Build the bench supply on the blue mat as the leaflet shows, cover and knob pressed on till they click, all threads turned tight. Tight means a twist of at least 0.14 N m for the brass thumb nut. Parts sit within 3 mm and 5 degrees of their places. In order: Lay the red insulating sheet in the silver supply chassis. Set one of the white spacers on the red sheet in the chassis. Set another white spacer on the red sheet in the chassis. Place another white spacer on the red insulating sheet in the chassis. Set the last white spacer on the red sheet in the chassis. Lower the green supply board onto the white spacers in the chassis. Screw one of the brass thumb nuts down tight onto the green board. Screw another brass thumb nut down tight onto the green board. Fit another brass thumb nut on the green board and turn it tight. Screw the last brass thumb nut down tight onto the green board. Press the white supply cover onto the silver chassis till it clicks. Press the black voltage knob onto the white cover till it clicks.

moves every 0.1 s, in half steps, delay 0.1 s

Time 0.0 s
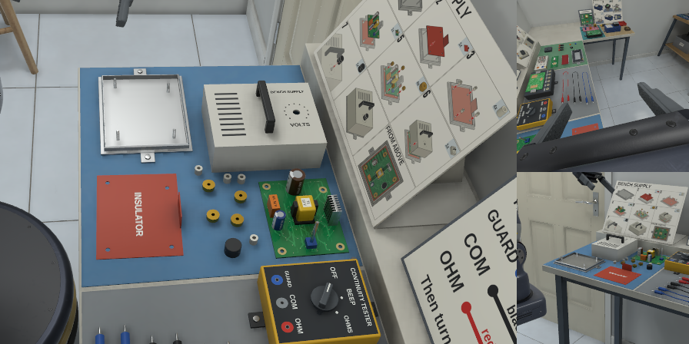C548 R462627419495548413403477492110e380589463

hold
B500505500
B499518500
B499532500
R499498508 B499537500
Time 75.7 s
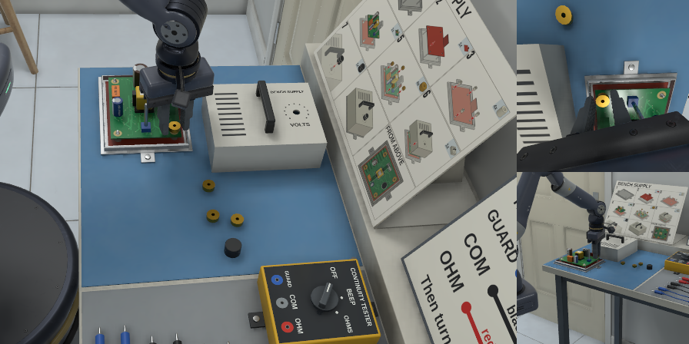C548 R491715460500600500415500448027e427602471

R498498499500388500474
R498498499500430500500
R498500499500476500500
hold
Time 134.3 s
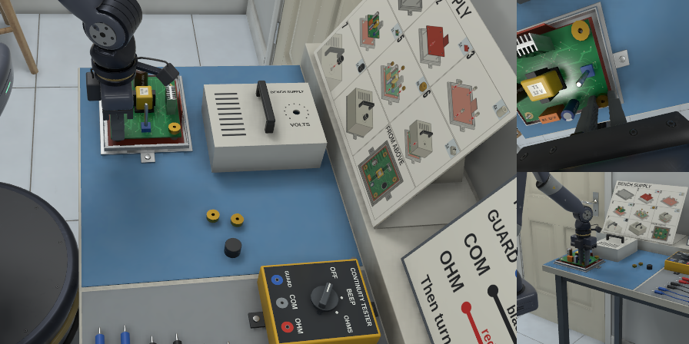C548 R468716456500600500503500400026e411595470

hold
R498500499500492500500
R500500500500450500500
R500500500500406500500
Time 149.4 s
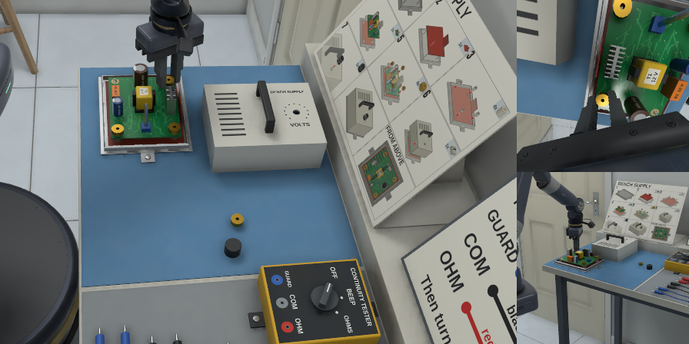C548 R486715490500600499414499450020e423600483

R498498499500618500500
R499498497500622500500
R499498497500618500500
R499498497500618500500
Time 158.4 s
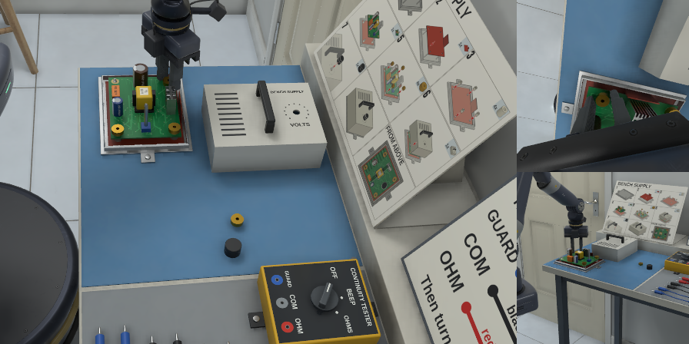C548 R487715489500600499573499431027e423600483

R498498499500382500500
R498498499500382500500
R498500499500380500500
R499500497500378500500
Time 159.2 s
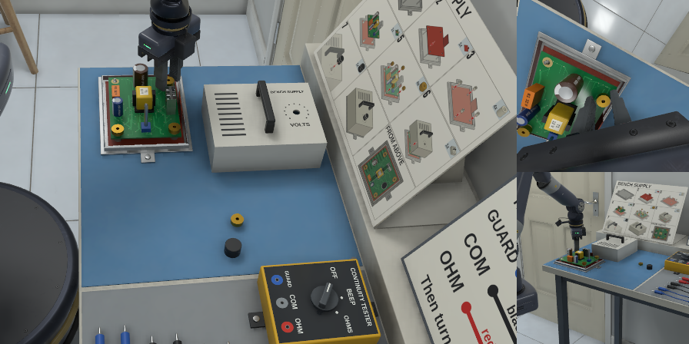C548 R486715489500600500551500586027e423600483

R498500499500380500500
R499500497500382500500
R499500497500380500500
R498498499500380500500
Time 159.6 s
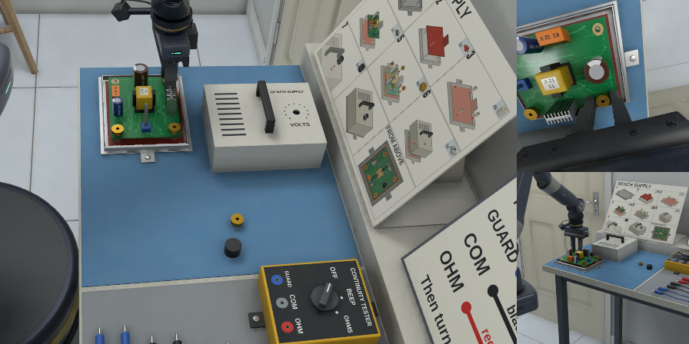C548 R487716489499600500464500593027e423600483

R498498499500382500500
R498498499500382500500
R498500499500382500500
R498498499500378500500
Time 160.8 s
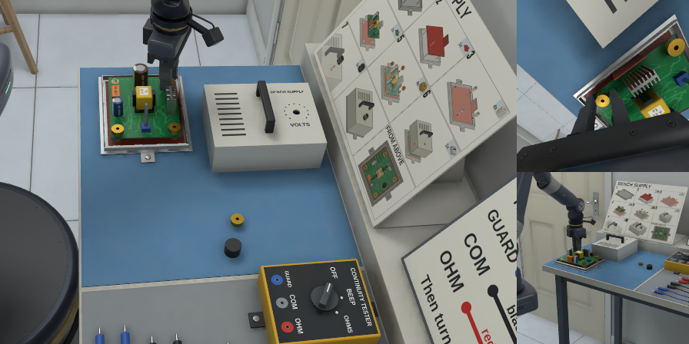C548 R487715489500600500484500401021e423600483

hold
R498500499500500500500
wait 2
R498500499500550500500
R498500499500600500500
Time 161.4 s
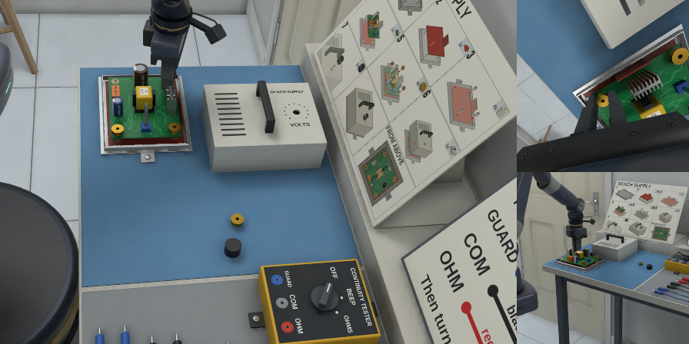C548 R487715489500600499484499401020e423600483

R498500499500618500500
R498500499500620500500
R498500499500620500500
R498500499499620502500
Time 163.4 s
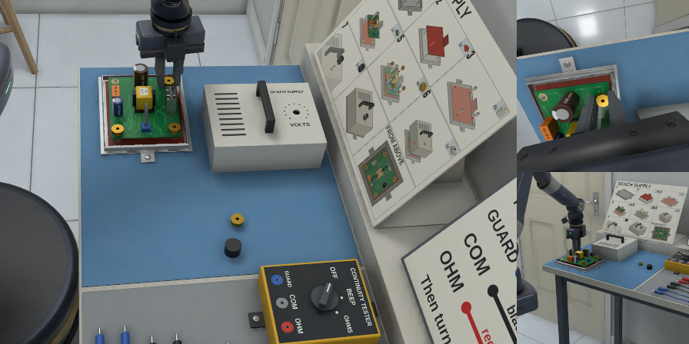C548 R487716489500600500598500520019e423600483

R498500499500620500500
R498500499500620500500
R498500499500620500500
R498500499500610500510
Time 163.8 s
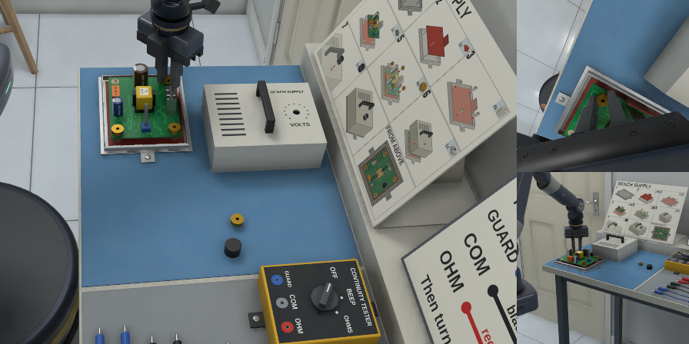C548 R487716489500600499568500427019e423600483

R498500499500568500508
R498500499500526500500
R499498497500504500500
R499498497500492500500
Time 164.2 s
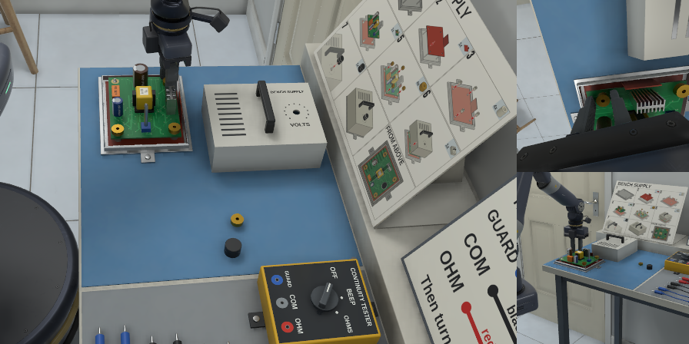C548 R486716489500600499533499406027e423600483

R500498500500450500500
R500500500500404500500
R498500499500384500500
R498498499500380500500
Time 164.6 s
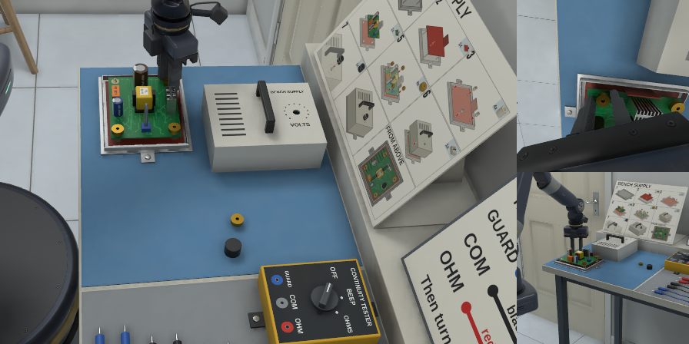C548 R487716489500600499564500423027e423600483

R498498499502382501500
R498500499502382501500
R499500497501382498500
R498498499501380498500
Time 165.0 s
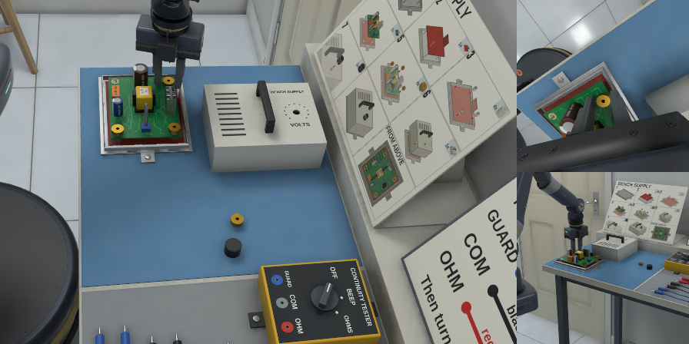C548 R486716489500600500600500502027e424600483

R498498499500378500500
R500498500500382500500
R499500497500380500500
R499500497500378500500
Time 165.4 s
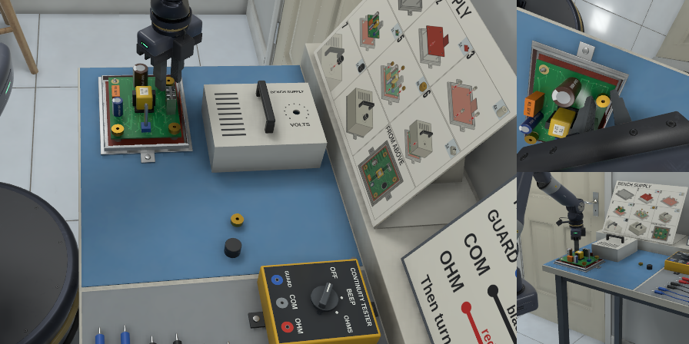C548 R487716490500600500561500579027e423600483

R498500499500380500500
R498498499500380500500
R498498499500380500500
R498498499500380500500
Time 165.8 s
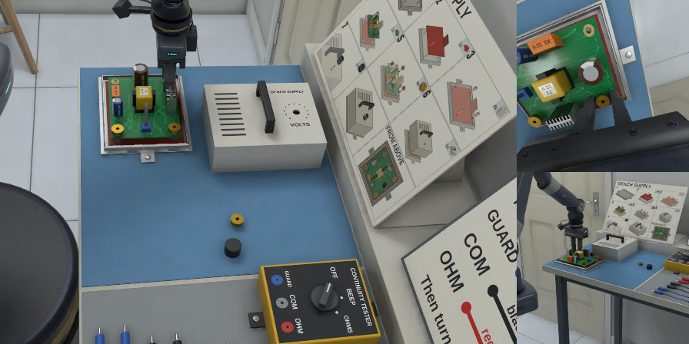C548 R486716489500600500476500597027e424600483

R498500499500380500500
R499500497500382500500
R501498498500380500500
R498498499500382500500
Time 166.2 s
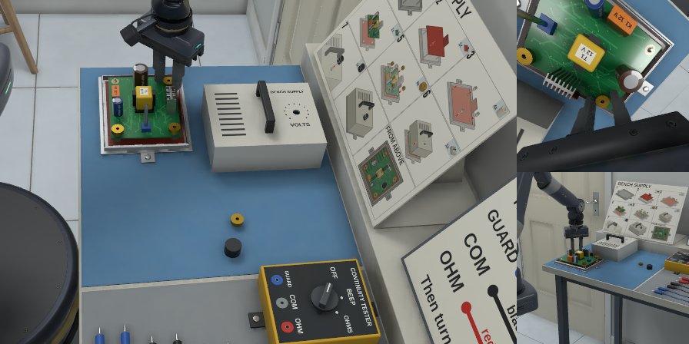C548 R486716489499600500405499531027e424600483

R498498499500382500500
R498498499500382500500
R500500500500380500500
R498500499501380498500
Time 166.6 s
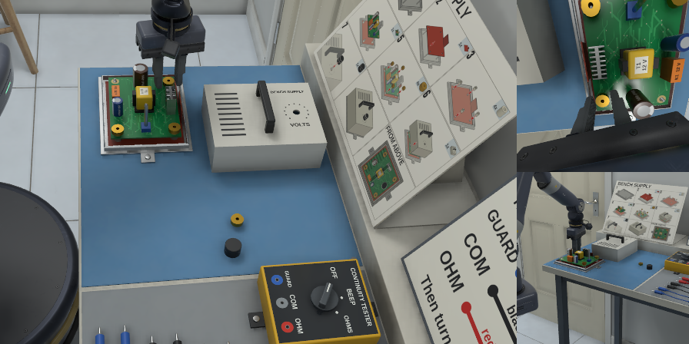C548 R486716489499600499411499455027e424600483

R499498497503380499500
R499498497500390500473
R498500499500432500500
R498500499500474500500
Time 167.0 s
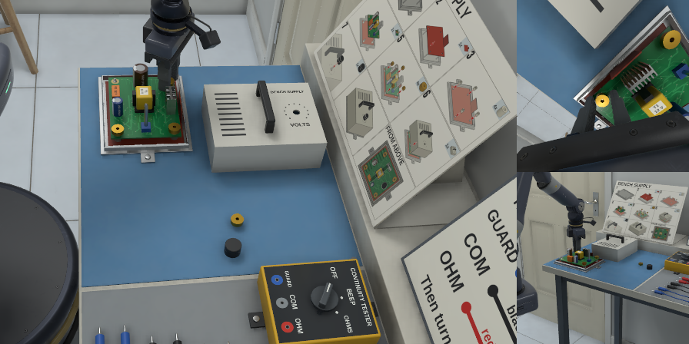C548 R487716489500600499477499403022e423600483

hold
hold
hold
R498500499500550500500
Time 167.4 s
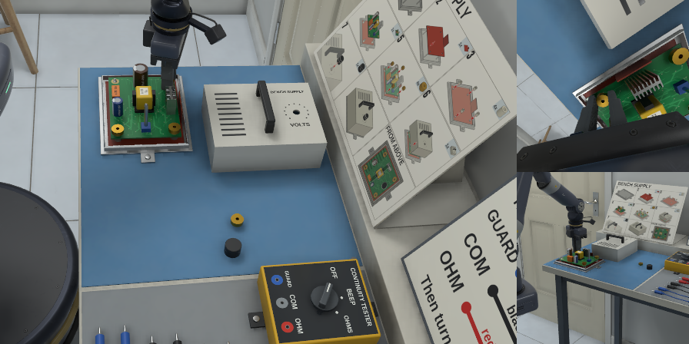C548 R487716489500600499489499401019e423600483

R498500499500600500500
R498500499500618500500
R498500499500620500500
R498500499500620500500
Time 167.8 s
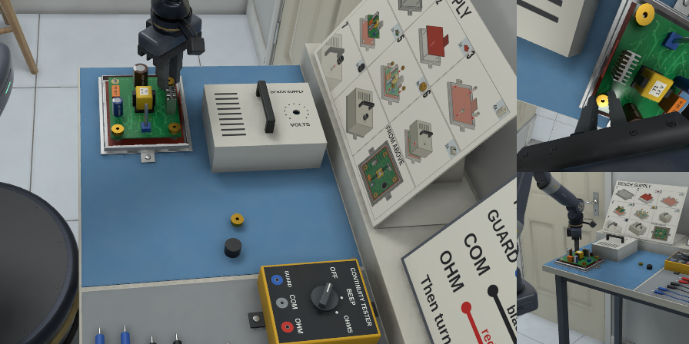C548 R487716489500600499427499431019e423600483

R498500499500618500500
R498500499500618500500
R498500499500620500500
R498500499500618500500
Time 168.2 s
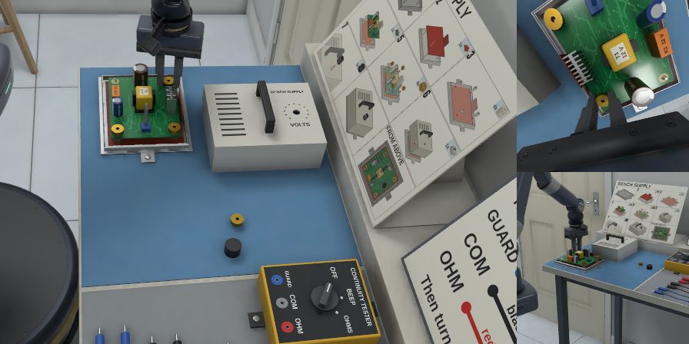C548 R487716489500600499401500514019e424600483

R498500499500620500500
R498500499502622501500
R498500499502620501500
R498500499500620500500
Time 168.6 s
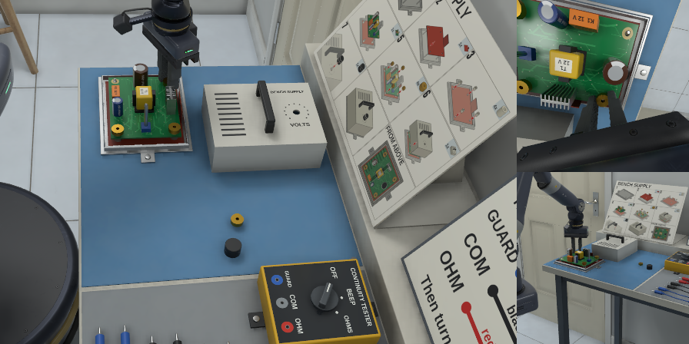C548 R487716489500600500449500586019e424600483

R498500499500620500500
R498500499500622500500
R498500499500620500500
R498500499500618500500
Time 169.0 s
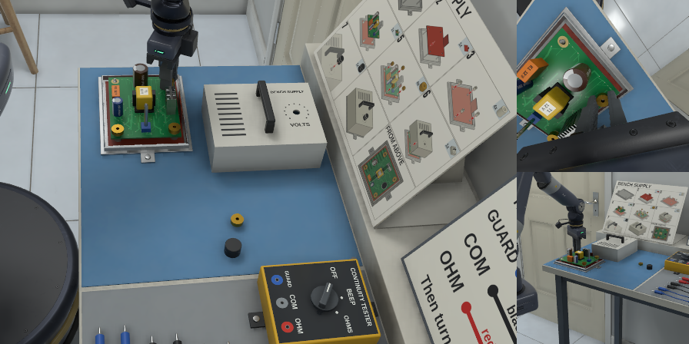C548 R487716489500600500535500594019e424600483

R498500499500620500500
R498500499500618500500
R498500499500620500500
R498500499500620500500
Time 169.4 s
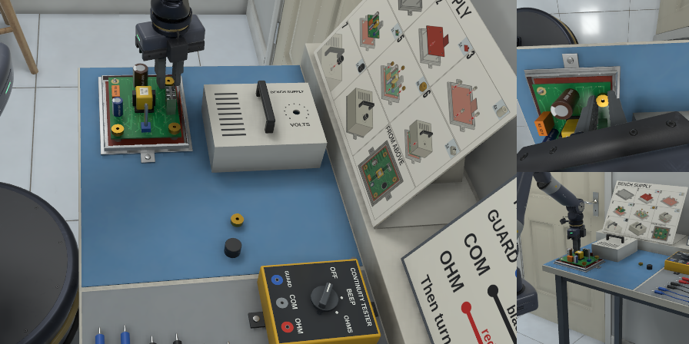C548 R487716489500600500595500531019e423600483

R498500499500622500500
R498500499500620500500
R498500499500620500500
R498500499500618500500
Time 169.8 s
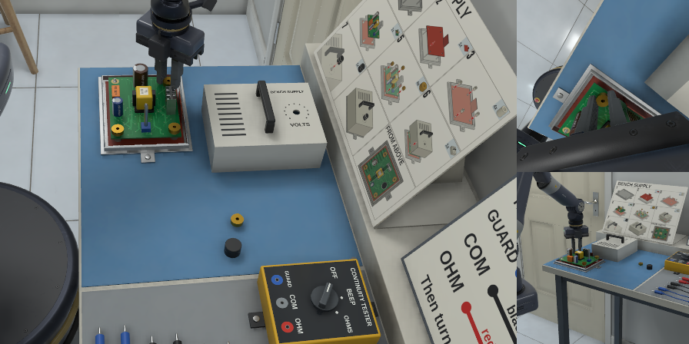C548 R487716489500600499583500444019e423600483

R498500499500612500510
R498500499500570500508
R498500499500524500500
hold
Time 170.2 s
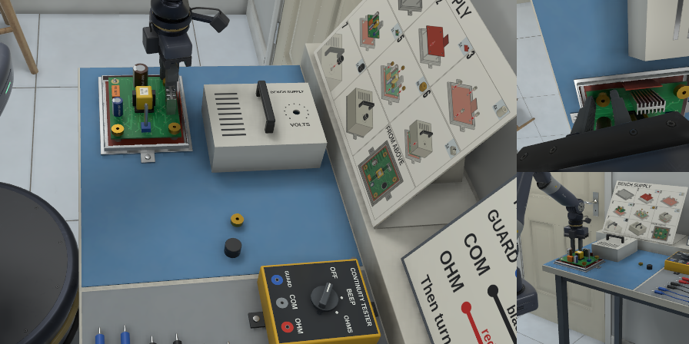C548 R486716489500600499533499406027e424600483

R499500497500492500500
R499498497500450500500
R500498500500404500500
R500498500500384500500
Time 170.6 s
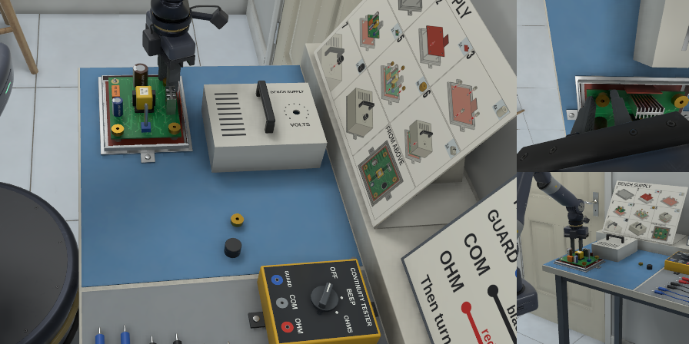C548 R486716489500600499556499417027e424600483

R498500499500382500500
R498500499502378501500
R498498499502378501500
R499498497501380498500
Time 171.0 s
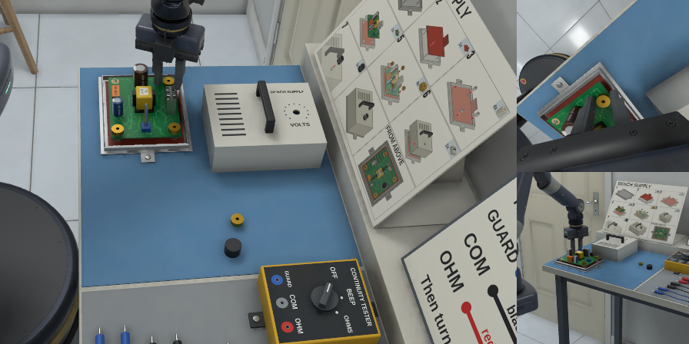C548 R486716490500600500600500491027e424600483

R499498497501380498500
R498500499500380500500
R500500500500378500500
R498498499500380500500
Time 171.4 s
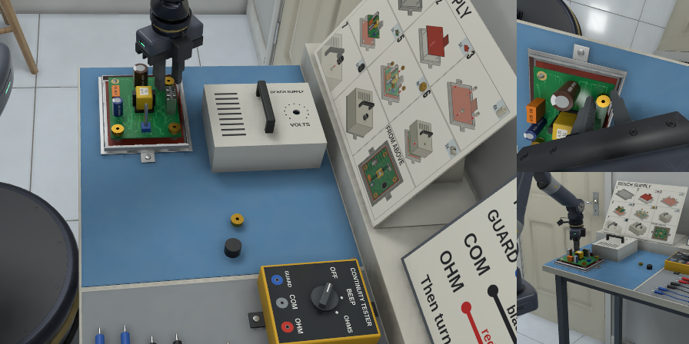C548 R486716489500600500569500572027e423600483

R498498499500380500500
R498498499500380500500
R498500499500380500500
R499500497500380500500
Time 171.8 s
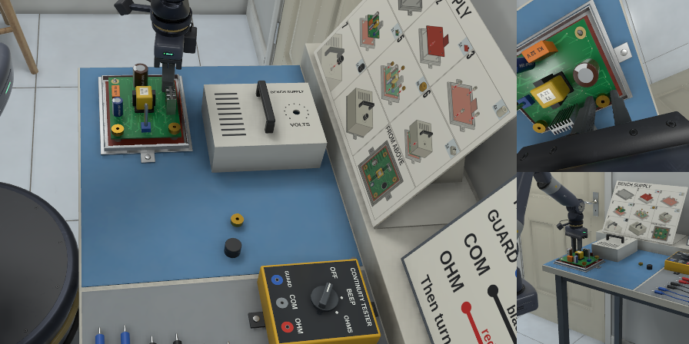C548 R486716489500600500487500599027e424600483

R499500497500380500500
R498498499500382500500
R498498499500382500500
R498498499500382500500
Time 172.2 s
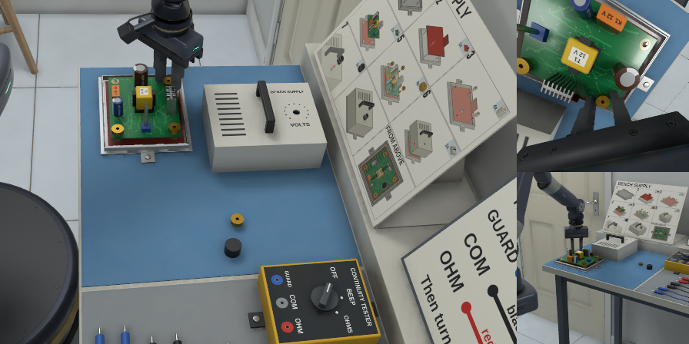C548 R486716489499600500414499551027e424600483

R498500499500380500500
R500500500500380500500
R501498498500380500500
R499498497500382500500
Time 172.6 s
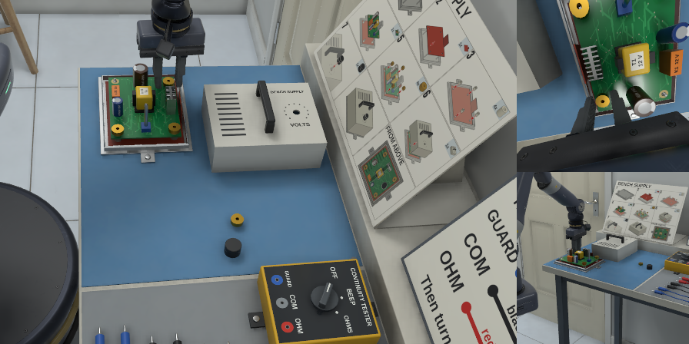C548 R487716489499600499406499465027e424600483

R498498499501380498500
R498500499501380498500
R498500499500386500473
R498498499500430500500
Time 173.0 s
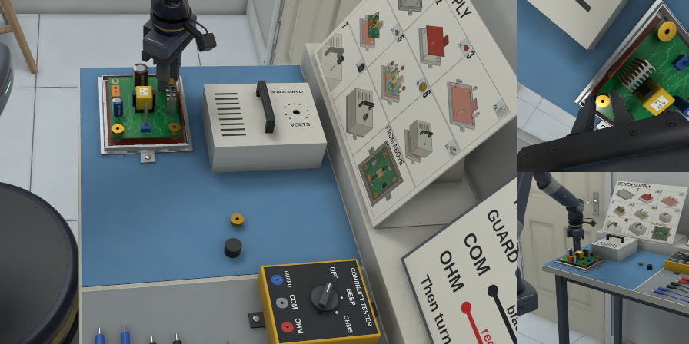C548 R486716489500600499468499405025e424600483

R498498499500474500500
hold
hold
hold
R498498499500550500500
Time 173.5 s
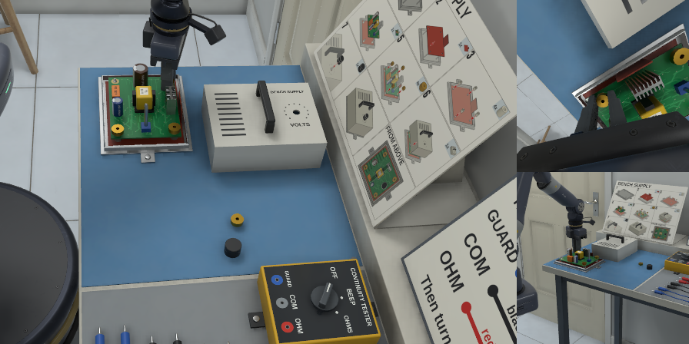C548 R486716489500600499489499401019e424600483

R498498499500600500500
R498498499500620500500
R499498497500618500500
R499498497500620500500
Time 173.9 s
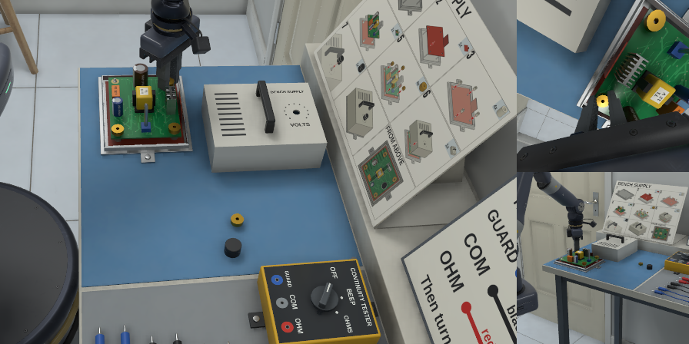C548 R486716489500600499436499423019e424600483

R499498497500620500500
R498498499500618500500
R498498499500620500500
R498498499500620500500
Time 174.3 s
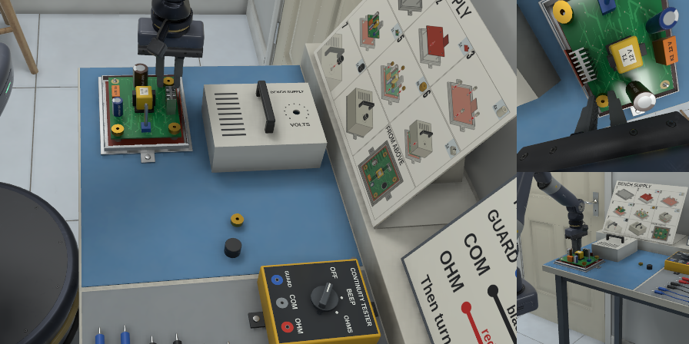C548 R487716490499600499400499502019e424600483

R498498499500620500500
R498498499500620500500
R496498499500618500500
R496498499500622500500
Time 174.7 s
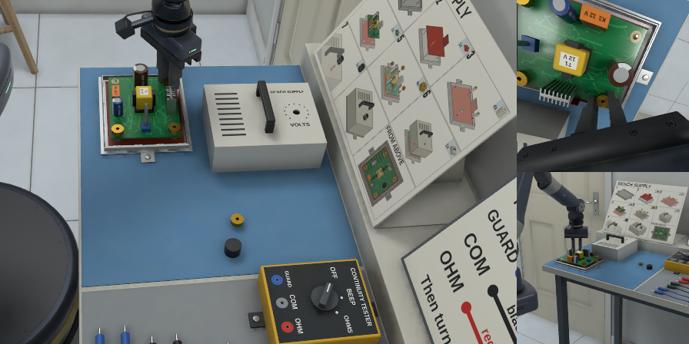C548 R487716489499600500439500579019e424600483

R496498499500620500500
R498498499500618500500
R498498499500622500500
R498498499500620500500
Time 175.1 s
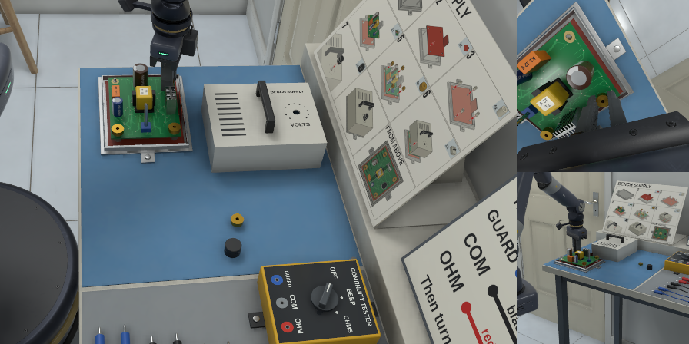C548 R487716489500600500525500597019e424600483

R498498499500616500500
R498498499500464500500
hold
hold
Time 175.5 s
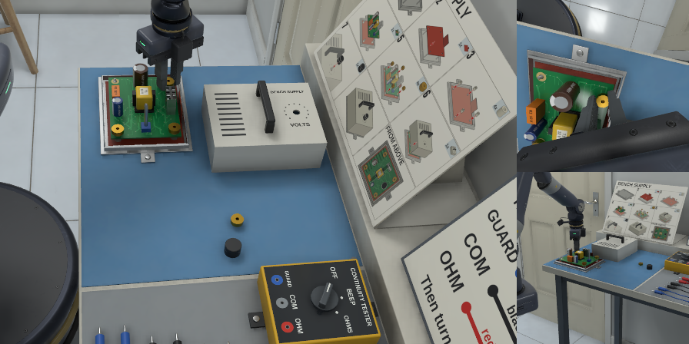C548 R487716489500600500569500573019e424600483

hold
hold
R498498499500540500500
R500498500500576500500
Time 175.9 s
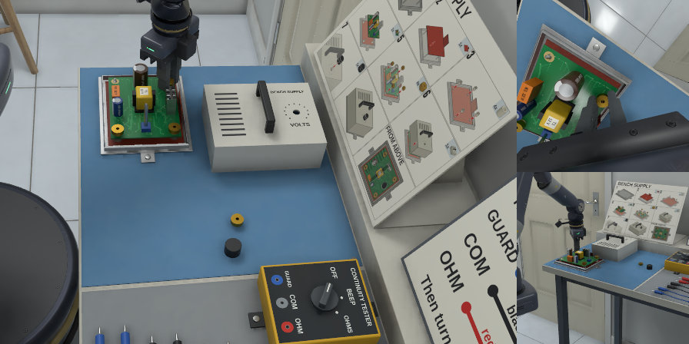C548 R487716489500600500552500585019e424600483

R501498498500562500500
hold
R498498499
hold
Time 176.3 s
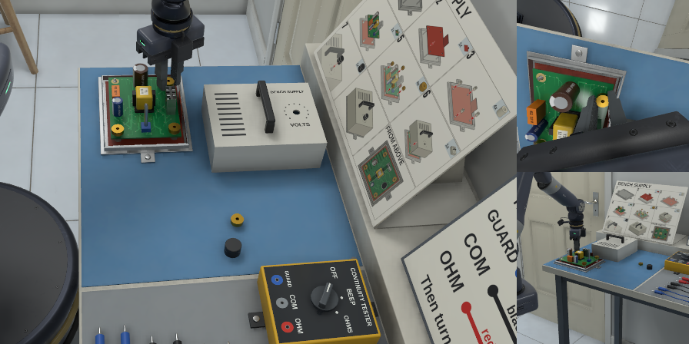C548 R487716489499600500579501561019e424600483

R498498499501502498510
R498498499501502498509
hold
hold
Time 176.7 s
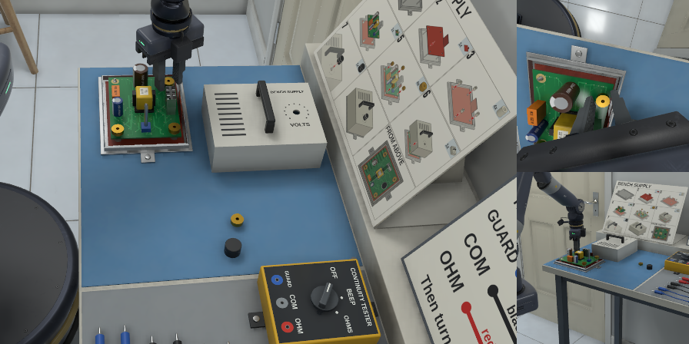C548 R487716489500600500580500561028e424600483

hold
hold
R498478499
R499454497500498500500
R506436485500490500500
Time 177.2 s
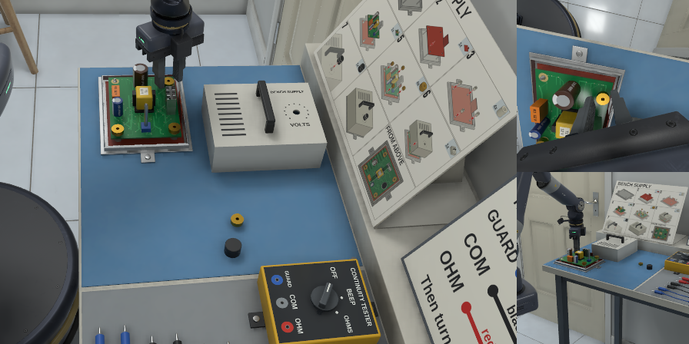C548 R487713489500600500580500561028e423600483

R513434466500478500500
R524456441500456500500
R537482418500436500500
R544498405500426500500
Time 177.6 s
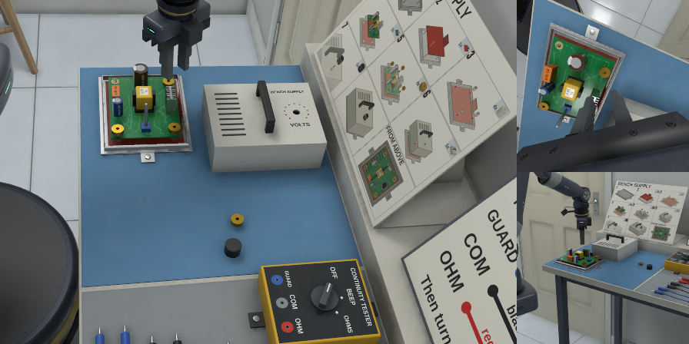C548 R491702480500600500562500578028e418597480

R542500405500426500500
R541500407498426499500
R542500405498426499500
R542498405498426499500
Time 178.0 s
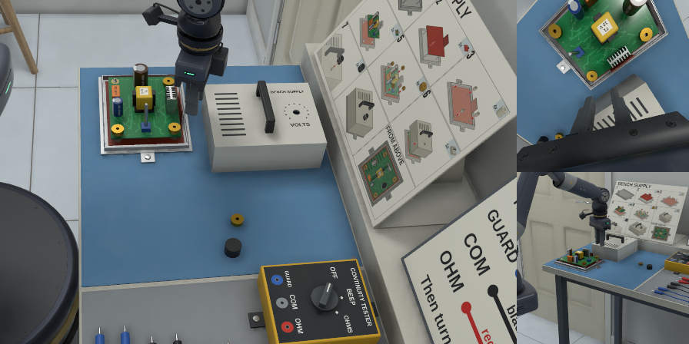C548 R501702460500600500512500599028e426602472

R542498405499426497503
R541498407499428497500
R542500405498426499500
R542500405498426499500
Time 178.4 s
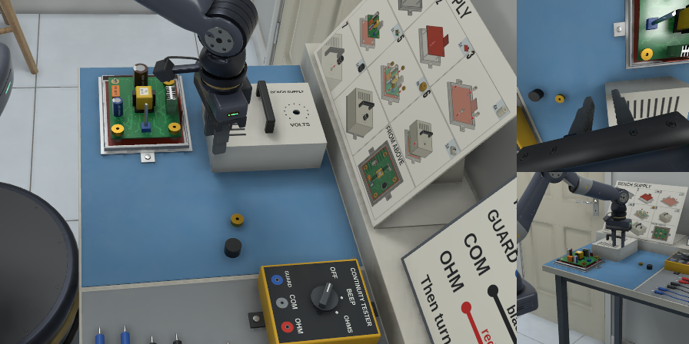C548 R510702439500600500458500591031e434608463

R541502408500428500500
R535518417500434500500
R530540432498446499500
R517552459499468497500
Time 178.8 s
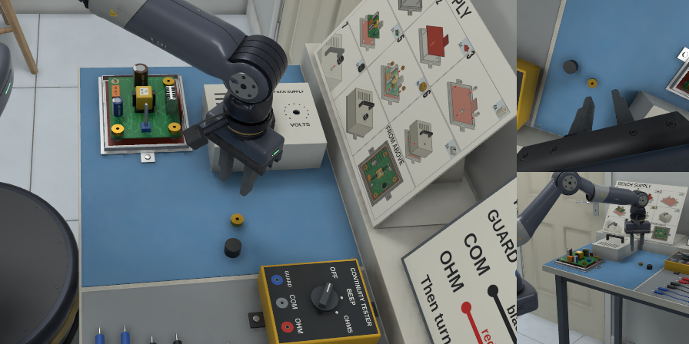C548 R519705420499600501419499559031e443620452

R506552485499488497500
R498530499
hold
R499500502
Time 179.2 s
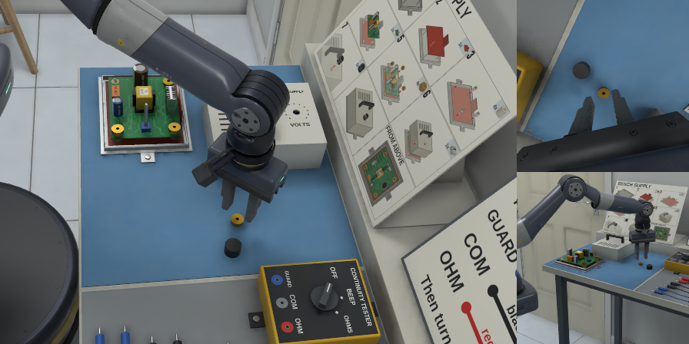C548 R520714416500600500414500551031e447626449

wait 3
R497498501
R497496501
hold
R497498501
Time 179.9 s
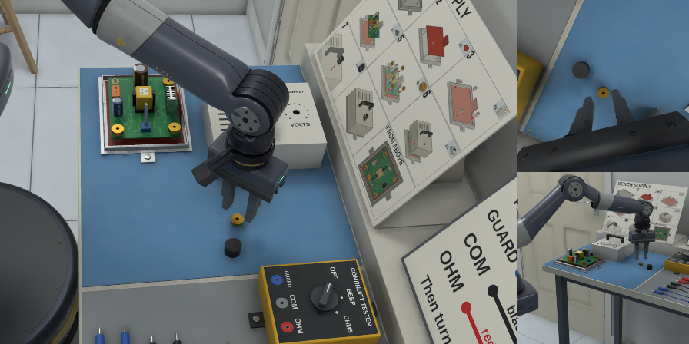C548 R520714417500600500414500551031e447626449

hold
hold
R499516502
R499532502
R497536501
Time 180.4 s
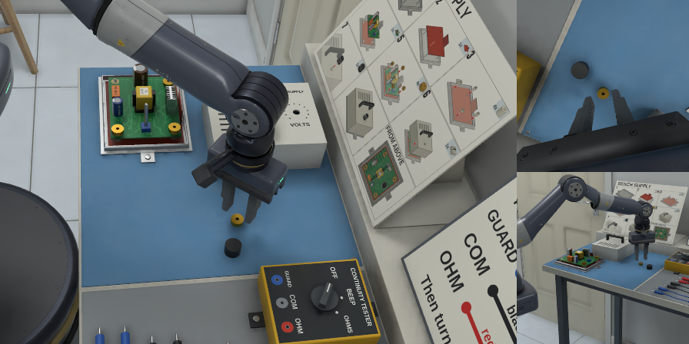C548 R520717417500600500414500551031e447626449

R498526499
R497514501
hold
hold
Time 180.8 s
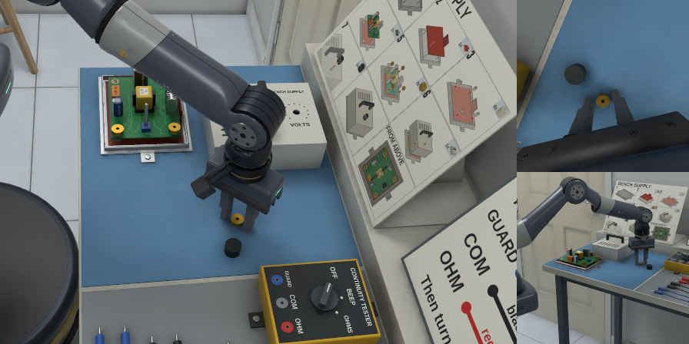C548 R520722417500600500414500551031e448628448

R498498499500500500469
hold
hold
hold
